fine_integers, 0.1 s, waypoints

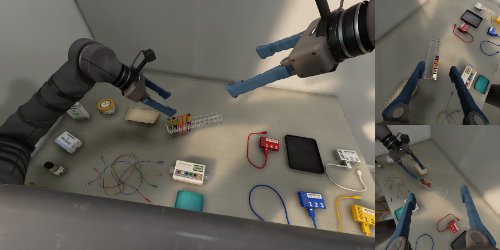R 420 -93 399, 46 50 -73, 85 -50 19, 124. L 454 126 216, 25 -57 -78, -92 -40 0, 70. Camera 90 9 635, 55 7 -83, 13 -99 0
41983,-9308,39924,-23354,-14540,-10432,12400,45357,12606,21645,22266,-14616,7805,7002

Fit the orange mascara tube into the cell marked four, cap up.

done
